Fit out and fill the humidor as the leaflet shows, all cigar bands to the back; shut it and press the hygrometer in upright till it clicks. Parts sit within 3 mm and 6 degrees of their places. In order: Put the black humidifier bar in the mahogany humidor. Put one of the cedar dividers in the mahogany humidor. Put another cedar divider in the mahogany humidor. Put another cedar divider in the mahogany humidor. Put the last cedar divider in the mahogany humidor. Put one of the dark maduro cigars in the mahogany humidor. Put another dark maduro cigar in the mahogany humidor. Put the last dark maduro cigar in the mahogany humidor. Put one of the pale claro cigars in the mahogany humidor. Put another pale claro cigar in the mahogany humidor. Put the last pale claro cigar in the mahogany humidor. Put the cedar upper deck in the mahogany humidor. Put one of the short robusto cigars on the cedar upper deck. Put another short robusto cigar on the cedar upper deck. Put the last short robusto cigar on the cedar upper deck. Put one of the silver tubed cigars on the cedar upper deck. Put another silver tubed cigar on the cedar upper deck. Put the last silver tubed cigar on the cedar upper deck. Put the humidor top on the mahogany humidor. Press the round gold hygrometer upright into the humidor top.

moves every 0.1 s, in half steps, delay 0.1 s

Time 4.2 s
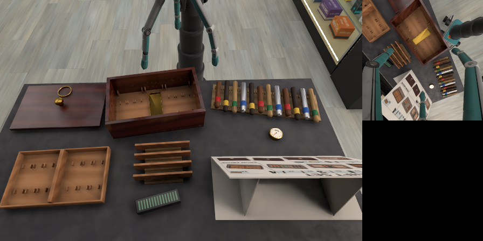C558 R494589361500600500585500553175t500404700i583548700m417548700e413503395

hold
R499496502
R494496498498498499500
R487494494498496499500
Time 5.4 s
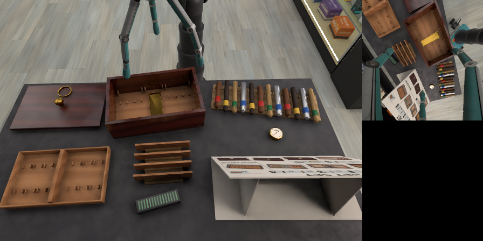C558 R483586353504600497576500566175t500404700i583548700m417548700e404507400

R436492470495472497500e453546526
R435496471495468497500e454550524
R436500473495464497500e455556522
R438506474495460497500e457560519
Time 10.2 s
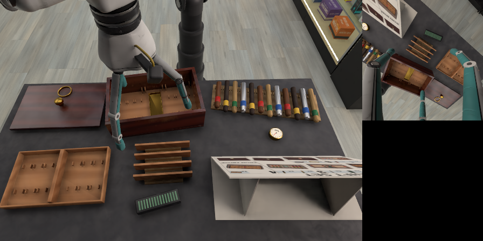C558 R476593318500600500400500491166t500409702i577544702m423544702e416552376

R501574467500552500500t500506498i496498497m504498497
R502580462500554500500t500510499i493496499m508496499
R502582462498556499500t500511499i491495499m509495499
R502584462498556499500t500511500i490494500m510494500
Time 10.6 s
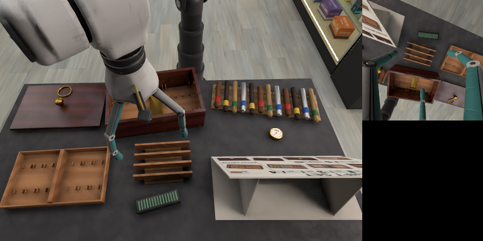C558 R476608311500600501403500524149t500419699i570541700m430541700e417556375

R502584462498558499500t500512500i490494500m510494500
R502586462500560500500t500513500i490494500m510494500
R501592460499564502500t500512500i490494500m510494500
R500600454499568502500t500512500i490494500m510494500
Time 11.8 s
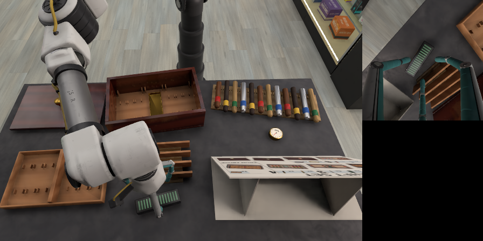C558 R476653290500600501471499596077t500456700i539522700m461522700e434571369

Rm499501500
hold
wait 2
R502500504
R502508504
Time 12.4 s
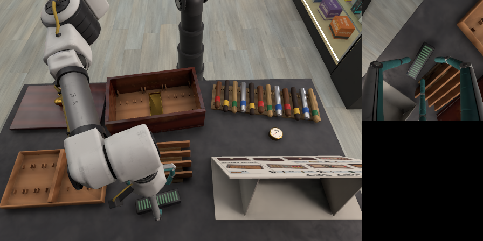C558 R476654289500600500475500597078t500454699i539523700m460523700e434572369

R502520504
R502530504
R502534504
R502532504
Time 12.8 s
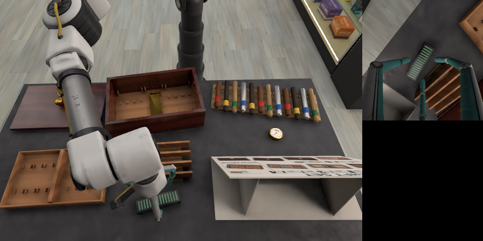C558 R477657289500600500475500597078t500454699i539523700m460523700e435573369

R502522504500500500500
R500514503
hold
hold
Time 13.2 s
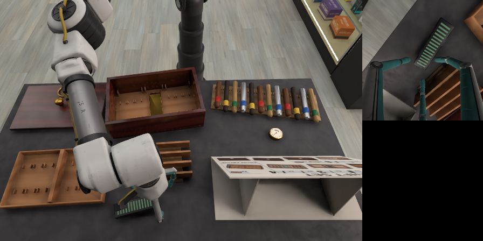C558 R477663289500600500474500597078t500454699i539523700m460523700e437575369

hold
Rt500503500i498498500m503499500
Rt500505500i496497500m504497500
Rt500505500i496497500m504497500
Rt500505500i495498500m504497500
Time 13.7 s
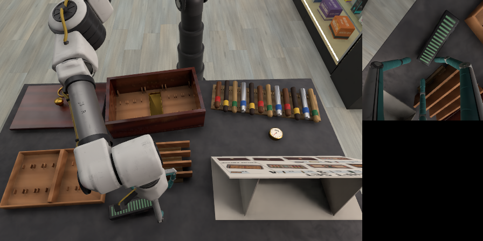C558 R477663289500600500474500597074t500457699i538522700m462522700e437575369

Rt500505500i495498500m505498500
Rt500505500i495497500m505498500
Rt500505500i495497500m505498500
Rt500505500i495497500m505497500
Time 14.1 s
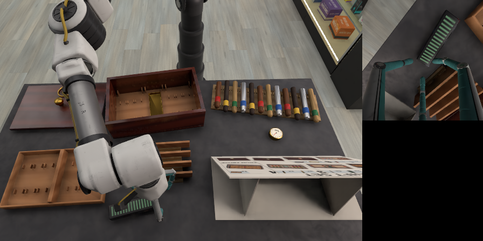C558 R477663289500600500474500597061t500463699i532519700m468519700e437575369

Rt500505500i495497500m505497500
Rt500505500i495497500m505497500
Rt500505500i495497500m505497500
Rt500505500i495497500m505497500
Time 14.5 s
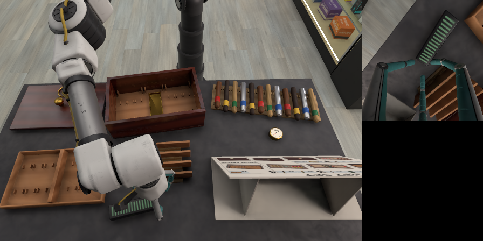C558 R477663289500600500474500597048t500470699i526515700m474516700e437575369

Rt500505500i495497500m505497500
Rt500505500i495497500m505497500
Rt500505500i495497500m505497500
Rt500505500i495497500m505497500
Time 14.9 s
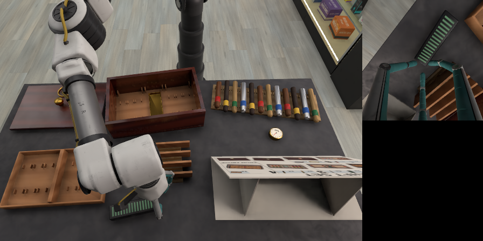C558 R477663289500600500474500597032t500477699i520512700m481511700e437575369

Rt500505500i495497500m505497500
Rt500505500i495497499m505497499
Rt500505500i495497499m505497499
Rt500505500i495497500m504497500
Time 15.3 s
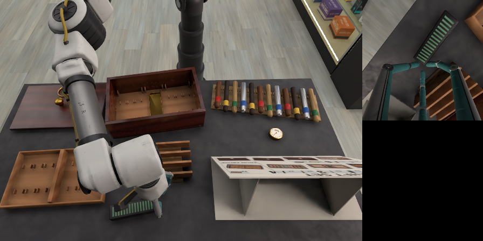C558 R477663289500600500474500597021t500483699i514509700m486508700e437575369

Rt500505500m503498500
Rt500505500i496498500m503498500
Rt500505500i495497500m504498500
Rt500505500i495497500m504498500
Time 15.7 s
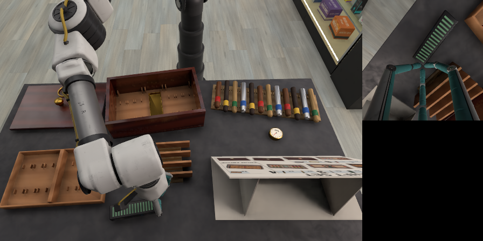C558 R477663289500600500474500597008t500490699i509506700m491505699e437575369

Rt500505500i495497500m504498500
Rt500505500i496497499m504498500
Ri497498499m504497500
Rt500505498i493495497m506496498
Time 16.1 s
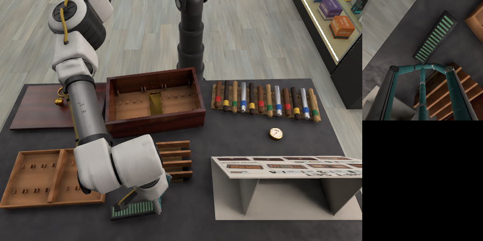C558 R477663289500600500474500597000t500495700i505504700m494503700e437575369

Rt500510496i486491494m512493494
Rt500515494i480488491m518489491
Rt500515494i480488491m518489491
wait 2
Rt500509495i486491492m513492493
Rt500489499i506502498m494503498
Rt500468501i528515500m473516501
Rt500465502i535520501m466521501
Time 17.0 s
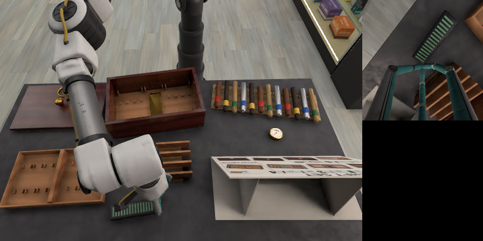C558 R477663289500600500474500597003t500491698i506503698m493503698e437575369

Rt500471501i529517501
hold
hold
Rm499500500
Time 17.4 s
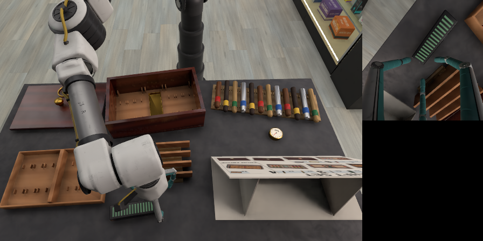C558 R477663289500600500474500597077t500455700i539522700m461523700e437575369

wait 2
R502480504
R502462504
R500448503
R499448504
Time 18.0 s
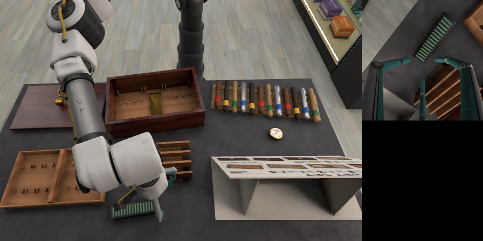C558 R477660289500600500474500597078t500455700i540523700m461523699e436575369

R499462504
hold
R502490504
hold
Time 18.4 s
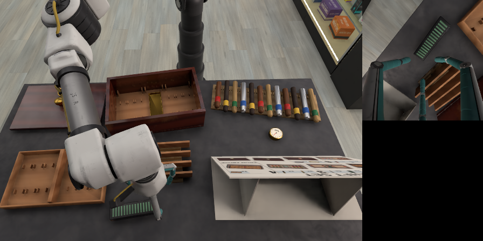C558 R477654289500600500474500597078t500455700i540523700m461523699e435572369

hold
hold
R500484503500502500500
R496472502500504500500
R475470494500508500500
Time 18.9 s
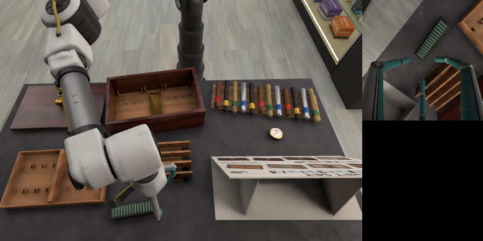C558 R477653289500600500475500597078t500455700i540523700m461523699e435571369

R448480488500512500500
R424500479500516500500
R416516478500514500500
R428520481499512502500
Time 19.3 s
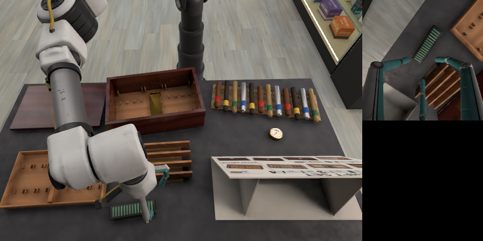C558 R470651287500600500480500598078t500455700i540523700m461523699e433570369

R448516488499508502500
R472506495
hold
hold
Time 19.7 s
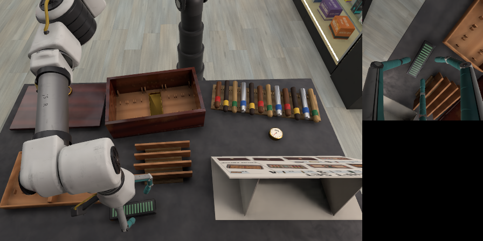C558 R459654284500600500486500599078t500455700i540523700m461523699e432571369

hold
hold
R500502503
R500508503
R500520503
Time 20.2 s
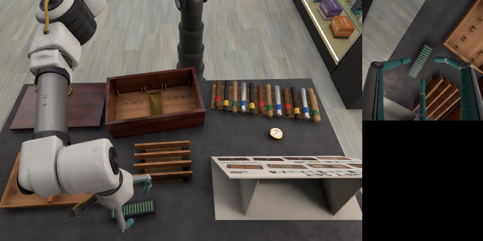C558 R459654283500600500486500599078t500455700i540523700m461523699e432571369

R502530504498500499500
R501534506
R499534504
R499524504
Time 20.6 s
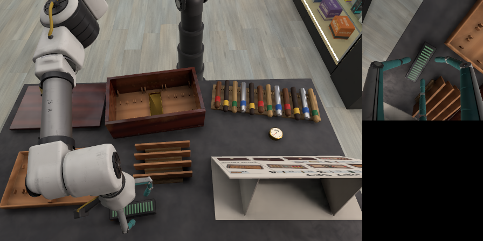C558 R459660283500600500486500599078t500455700i540523700m461523699e433573369

R501514506
R502506504
hold
hold
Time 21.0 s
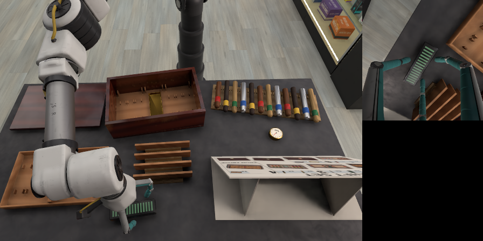C558 R459663283500600500486500599078t500455700i540523700m461523699e434574369

Rt500503500i497499500m502499500
Rt500505500i496498500m504498500
Rt500505500i496498500
Rt500505500i496497500m504497500
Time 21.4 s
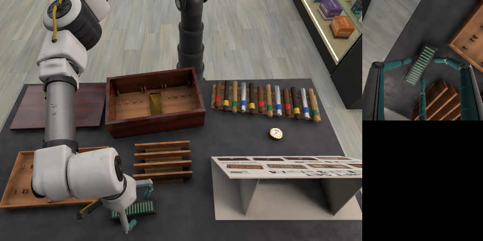C558 R459663283500600500486500599072t500458700i537521700m463521700e434574369

Rt500505500i496497500m504497500
Rt500505500i496497500m504497500
Rt500506500i495498500m505498500
Rt500506500i495498500m505498500
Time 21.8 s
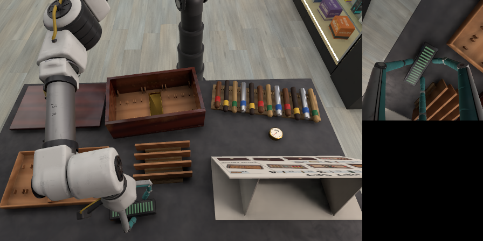C558 R459663283500600500486500599061t500464700i532518700m468518700e434574369

Rt500506500i495498500m505498500
Rt500501500i495497500m504497500
Ri500499500m504497500
Rm504496500
Rm505496499
hold
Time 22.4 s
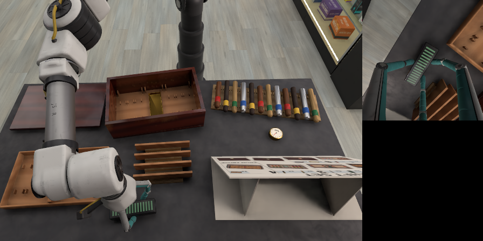C558 R459663283500600500486500599053t500466700i529517700m474516700e434574369

Rm505496499
Rm504496500
Rm504496500
Rm504496500
Rm505496499
R499484504m505495499
R501466506m505495499
R501436506500490500500t500502499i499499499m501497499
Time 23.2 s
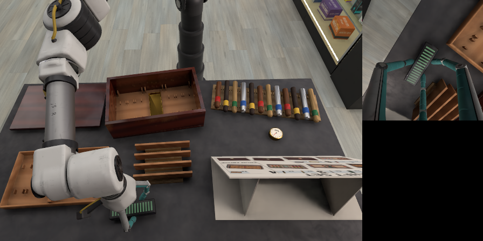C558 R459662283500600500486500599051t500465700i529517700m477515700e434574369

R501406506500476500500t500508498i492495498m507494497
R500382510500458500500t500514496i486492496m513491495
R504370522500446500500t500518496i483489495m518488494
R506382548500438500500i489491497m515487495
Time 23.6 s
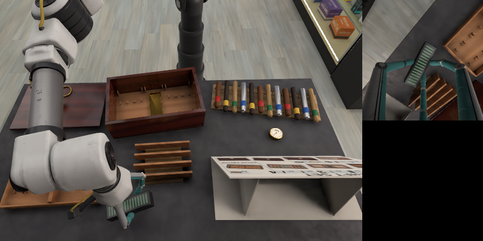C558 R459648284500600500472500596042t500467699i521514698m481515699e431569370

R509410585500434500500t500517496i496492499m511484495
R512444616500434500500t500516497m507483496
R514472634502436501500i498492499m506482496
R517488641502440501500m506481496
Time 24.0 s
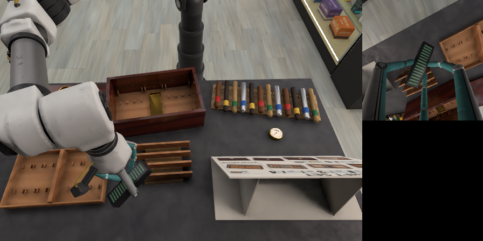C558 R461633300500600498435501576038t500467699i518513698m485515698e414562378

R518498642503442500500
R517500643503444500500t500517496i500493499m506481496
R516500645503444500500i501493499m505481496
R517500643503446500500
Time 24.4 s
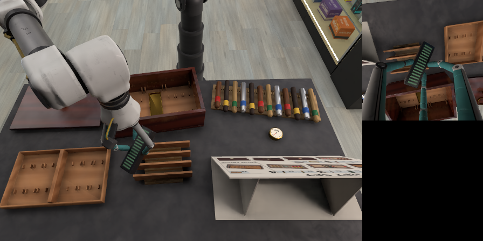C558 R463633323499600498413500550038t500466699i517512698m484513699e401559388

R518500642503446500500i502493499
R518500642503446500500i503492500
R517500641503444500500
R517500641503444500500
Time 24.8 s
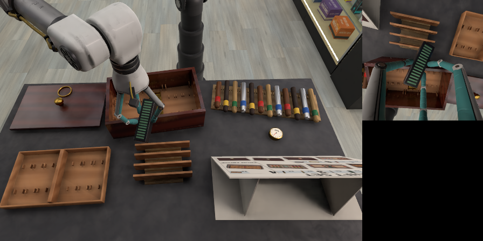C558 R466633343499600498403500524039t500465699i519512698m484513699e395555395

R516500638503446500500
R515500625503452500500i490494496m513490495
R512500601504462501500
R508500566504476501500
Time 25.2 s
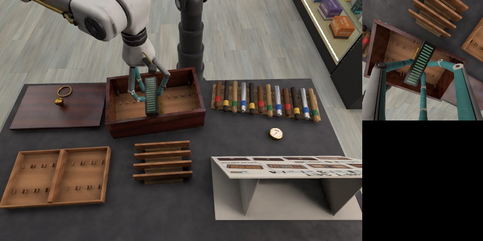C558 R468634365500600498400500494038t500465699i517512697m485514699e389550402

R506498533503488500500i495492498m509486495
R502498514m508484495
R501498506501498498500
Rm506484496
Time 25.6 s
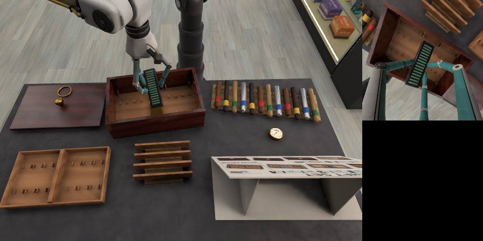C558 R469634371500600499401500486036t500466699i516512697m487515698e388548404

hold
hold
R502508504496502502500i497491499m506484496
R501520506489504505500
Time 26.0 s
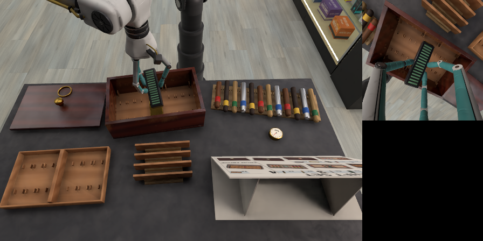C558 R469634371500600500401500486036t500466699i516512697m487514698e388548404

R502540511479506510500
R502554514470508511500
R504560515472508509500i498492498m505483496
R504556512478506507500
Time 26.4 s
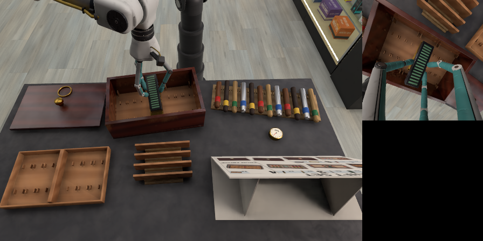C558 R468641371495599488401494490036t500466699i516512697m487514698e389550403

R503550507
R502544504495502504500
R500534503
R500524503i499492498m504483496
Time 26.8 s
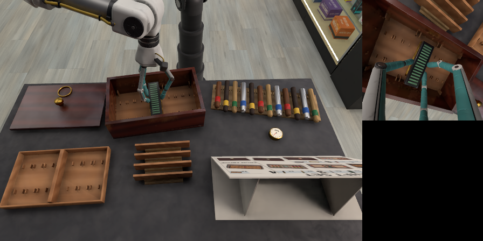C558 R469650372492598481401490492036t500466699i516512697m487514698e391553400

R500512503
Ri500491499
hold
hold
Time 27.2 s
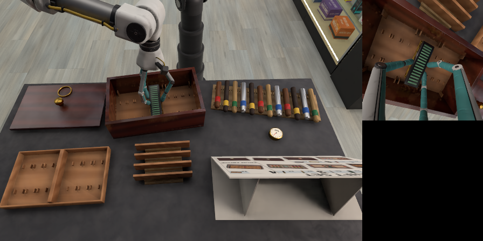C558 R468653372491598481401490493036t500465699i516512697m486513698e392555399

R500500503500498500500
R500504503
R500508503499496502500i501491499m504483496
R500510503499496502500
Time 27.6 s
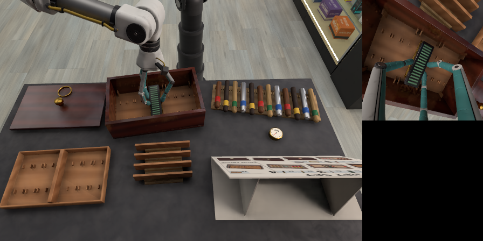C558 R468654372491598481401490492036t500465699i516511697m486513698e392555399

R502512504
R502512504
R502512504
R500512503i502490499m504484496
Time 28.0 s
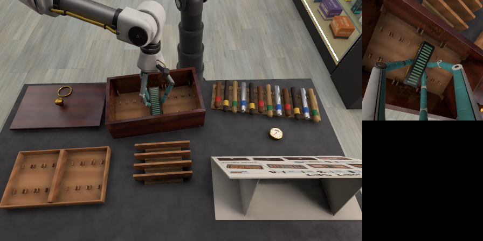C558 R468656372491598481401489490037t500465699i516512697m485513698e392556398

R500512503
R500512503498498499500
R500510503
hold
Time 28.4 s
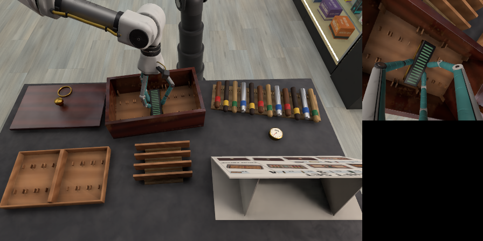C558 R468658372491598480401489490037t500465699i516511696m485513698e392556398

R503504502
Ri503491501m506485496
hold
R502500501
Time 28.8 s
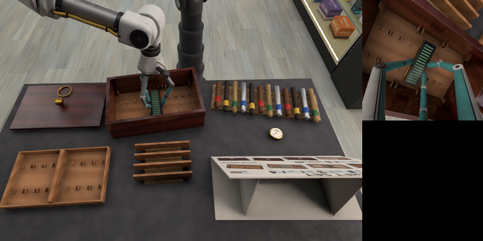C558 R468658372492597479401489490037t500465699i516512696m485513699e392556398

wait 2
Rt500509499i502495501m503492498
Rt500501500i500500501m500501500
Rt500499500i501501500m499501500
Rt500499500i502501500m498501500
Rt500498500i503500500m498500500
